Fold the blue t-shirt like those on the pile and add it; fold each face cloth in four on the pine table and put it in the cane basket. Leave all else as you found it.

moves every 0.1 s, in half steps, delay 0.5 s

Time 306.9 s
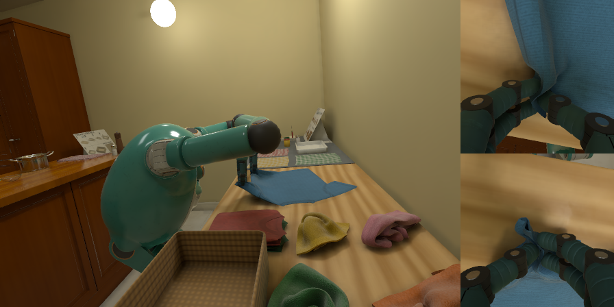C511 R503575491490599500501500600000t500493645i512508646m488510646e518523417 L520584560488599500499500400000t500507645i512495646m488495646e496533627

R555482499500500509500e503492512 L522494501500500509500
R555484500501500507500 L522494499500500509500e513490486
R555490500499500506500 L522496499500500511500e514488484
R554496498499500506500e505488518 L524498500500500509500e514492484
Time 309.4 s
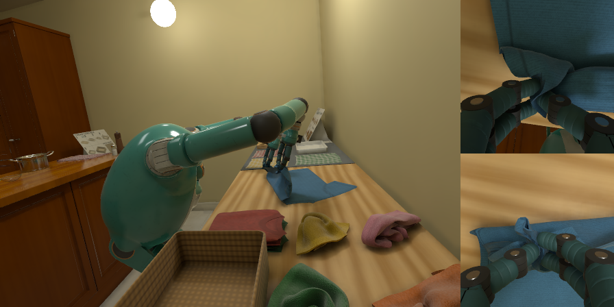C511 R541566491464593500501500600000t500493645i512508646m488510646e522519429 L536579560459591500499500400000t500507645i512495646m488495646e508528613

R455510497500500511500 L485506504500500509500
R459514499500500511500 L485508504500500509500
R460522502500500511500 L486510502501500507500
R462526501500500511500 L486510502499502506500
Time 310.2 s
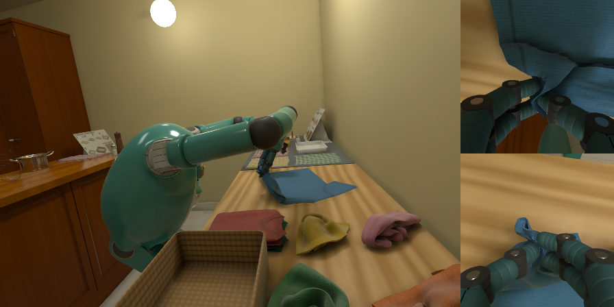C511 R522570490451587500501500600000t500494645i512508646m488510646e520523423 L530582561449586500500500400000t500507645i512495646m488495646e507528614

hold
L500500500
hold
R503500499
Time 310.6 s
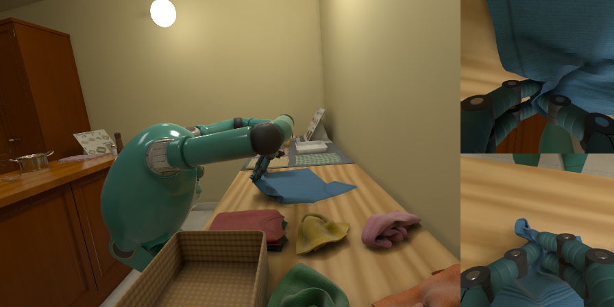C511 R516575490446584500501500600000t500494645i512508646m488510646e520527421 L527583561446584500499500400000t500507645i512495646m488495646e507530615

R512500499499502502500 L504500502
R522498499 L506500501501500503500
R529500498499500502500e505496513 L511500500
R534500498498498504500e504494515 L513500501501498503500
R538498498500500504500 L513500501
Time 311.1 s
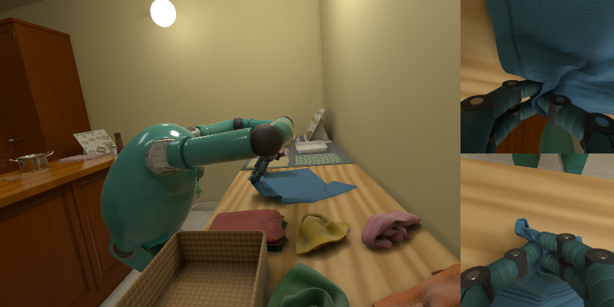C511 R516576490446584500500500600000t500494645i512508646m488510646e520528421 L527584562445584500499500400000t500507645i512495646m488495646e507530615

R545500498 L513502499499500502500e507492490
R547504497499500502500 L515504500500500504500e512492483
R549502498 L517502501499500506500e509492484
R549506498 L519504502499500506500e510496483
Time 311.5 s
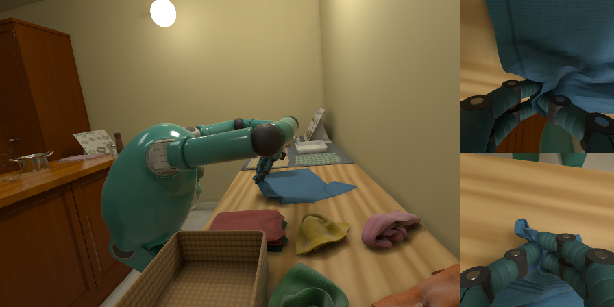C511 R522575490444583500501501600000t500494645i512508646m488510646e521527423 L529584562444583501500500400000t500507645i512495646m488495646e508531613

R549514498e506496531 L519506502500500504500e515500481
R549516498e507490534 L520506500500500504500e512496479
R547516499e507496534 L517506501500500504500e512496477
R540520498 L515506500501500503500e511494481
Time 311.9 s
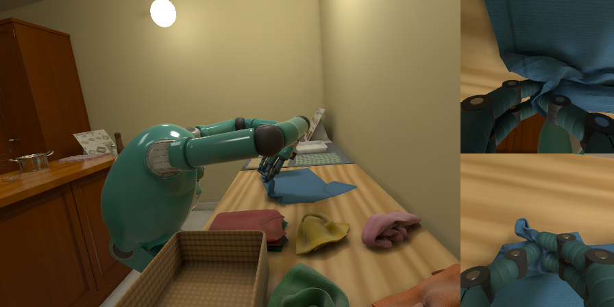C511 R532576490442582500501500600000t500494645i512508646m488510646e523529429 L532584562441581500500500400000t500507645i512495646m488495646e510529610

R536522499 L513508501501500503500e510496483
R533524500 L513506501e509500484
R529524500 L512506503501500503500e507496485
R525524498 L508506501e508500486
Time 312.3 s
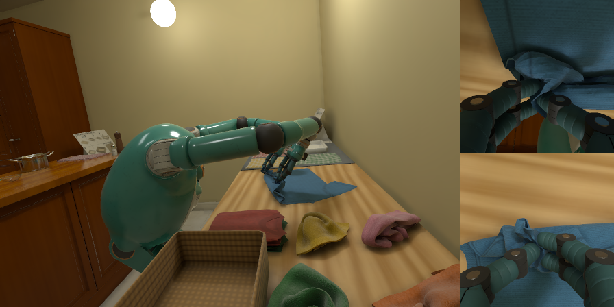C511 R543579489442581500501501600000t500494645i512508646m488510646e525528436 L536585562438579500500500400000t500507645i512495646m488495646e513528606

R519522497 L506506501499500502500
R511512500
R504504500
hold
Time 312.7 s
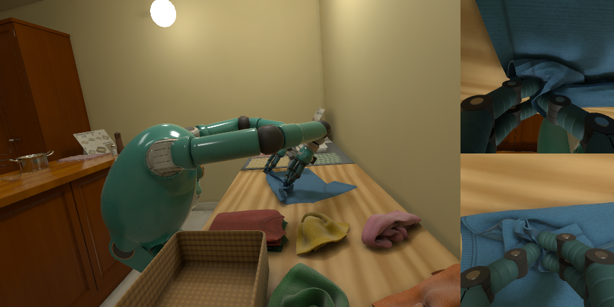C511 R551585489442581500501501600000t500494645i512508646m488510646e526531443 L539587562436577500500500400000t500507645i512495646m488495646e515528602

hold
hold
hold
hold
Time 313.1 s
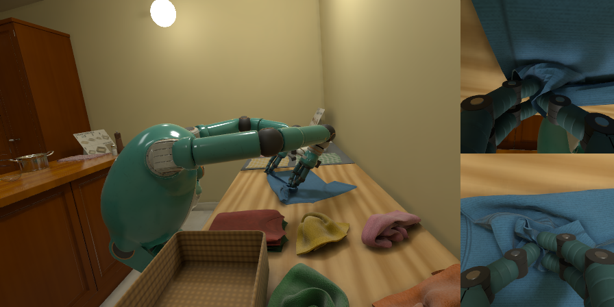C511 R553587489442581500501501600000t500494645i512508646m488510646e526533447 L540587562436577500500500400000t500507645i512495646m488495646e515528601

hold
R487490499 L496496500501502498500
R474480499501500498500 L489492500
R467474500502500496500 L485488500502500496500
R460472502 L483488499501500494500
R453470503499502497500 L481490498501500494500
R448474503500502496500 L478492499501500494500
R444480503e490482458 L478494499499502493500
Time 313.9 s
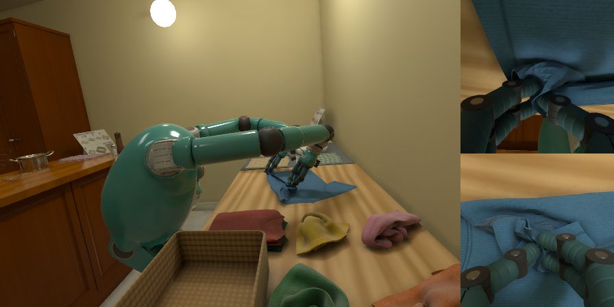C511 R550585489443582500501500600000t500494645i512508646m488510646e526532443 L539586562436577500499500400000t500507645i512495646m488495646e515528602

R439488503501500498500e488480459 L477494498499502493500
R436494502500500496500 L477498498501500492500
R431498502500500496500 L475500497501500492500
R430502504500500496500 L474502499500500491500
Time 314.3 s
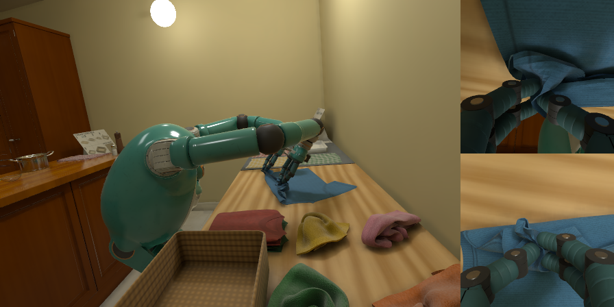C511 R541580490445584500501500600000t500494645i512508646m488510646e524528433 L535584562440580501499501400000t500507645i512495646m488495646e512525607

R430504504 L474502499499500493500
R433506503501500498500 L474502499499500493500
R438508501500500496500t500529481e490490478 L474504499
R443514501 L476506500500500496500
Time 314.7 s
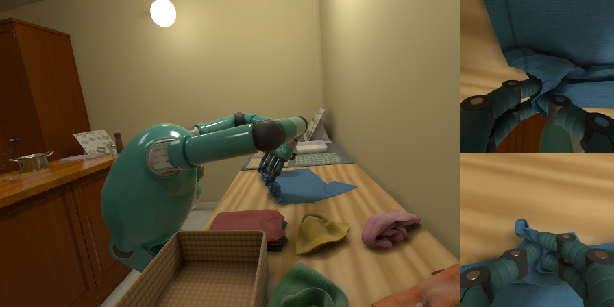C511 R525578490449586500501500600000t500494644i512508646m488509646e521525425 L529584561446584502498501400000t500507645i512495646m488495646e509523611

R448520503501500498500 L480506500
R455524502501500498500 L483508499501500498500
R460524502 L485508500501500498500
R465524500499500497500 L484506502
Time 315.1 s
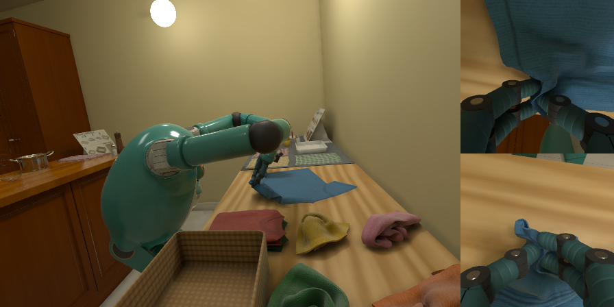C511 R512579491451587500501500600000t500494644i512508646m488509646e519524419 L524584561450587501498500400000t500507645i512495646m488495646e505521616

R471522500 L487506501499500497500
R484512502
hold
hold
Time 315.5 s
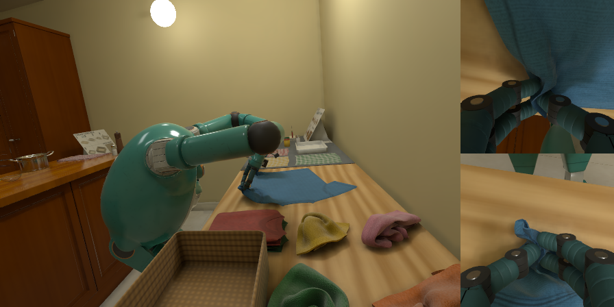C511 R501584491453588501501500600000t500494644i512508646m488509646e519525417 L520586561452588502498501400000t500507645i512495646m488495646e503521618

hold
R510494498501500503500 L504498502500500504500
R521488496500500504500 L511496500499498506500
R532484497499500506500 L517496501500498509500
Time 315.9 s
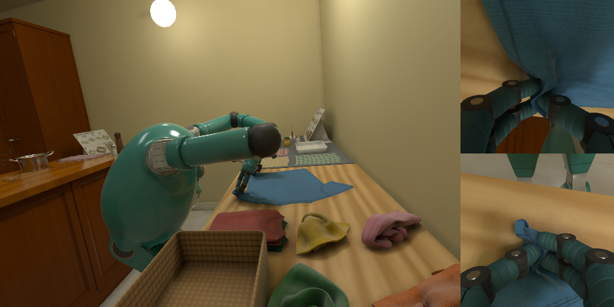C511 R498587491454589500501500600000t500494644i512508646m488509646e519527417 L519587561453588501498500400000t500507645i512495646m488495646e502521619

R536482499499500506500 L517496501500500509500
R540486498501500507500e503494508 L517498501500500511500
R545488498500500509500 L519498502500500511500e515504481
R549492498499500508500 L519498502500500509500
R554496498499500506500 L519498502501500507500
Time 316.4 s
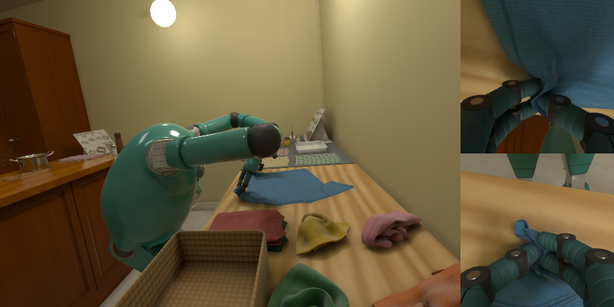C511 R502585491451587501501500600000t500494644i512508646m488509646e519527417 L521586561449586501499500400000t500507645i512495646m488495646e504522618

R554500496499500506500 L517502501501500507500
R556500497499500506500 L515502500499500506500
R555500499500500504500 L514502502499500506500
R554502498500500504500 L514502502500500504500
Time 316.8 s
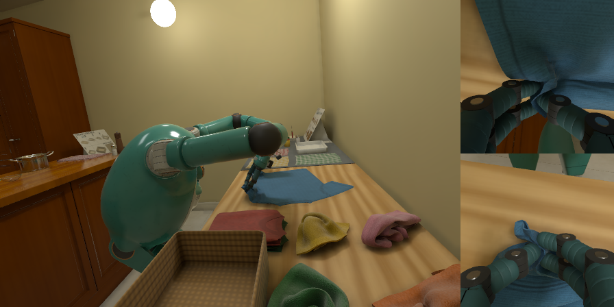C511 R510582491446584501501500600000t500494644i512508646m488509646e520526420 L524586561443582500500500400000t500507645i512495646m488495646e507523614

R550504496500500504500e509506528 L514502502501500503500
R547508497e507502527 L513502501501500503500
R544508500499500502500e507504529 L511504500500500504500
R540510498 L511504500
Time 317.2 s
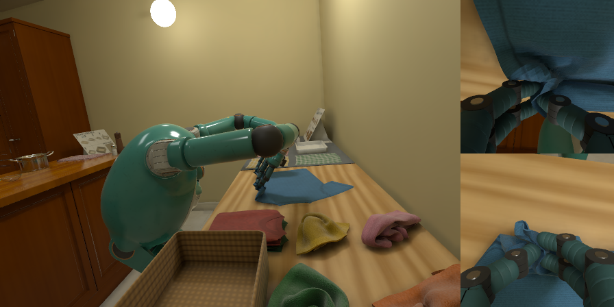C511 R522582490442581501501500600000t500494644i512508646m488509646e522529425 L527586561439579500500500400000t500507645i512495646m488495646e509525611

R534510498499500502500 L510504502
R526508496 L508502501
R516506498500500500500
L500502500501500503500
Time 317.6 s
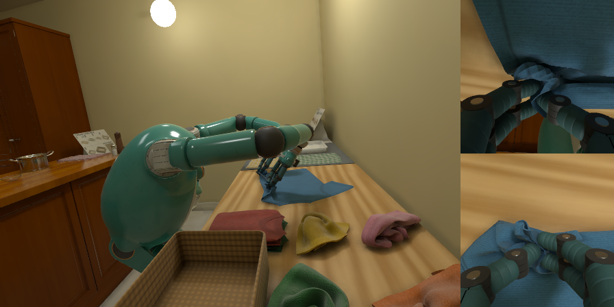C511 R533583490439580501501500600000t500495644i512508646m488509646e524530431 L530586562437578500500500400000t500507645i512495646m488495646e511526608

R500500500
L500500500
hold
L502500501
